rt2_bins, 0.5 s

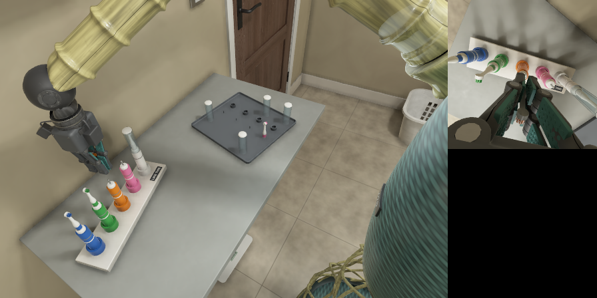R 814 125 210, 0 -1 -100, 20 -98 1, 5. Base. Camera 290 367 724, 37 -59 -72, -88 -46 -7

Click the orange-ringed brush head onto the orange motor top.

0 129 129 120 128 128 128 255 128 128 128
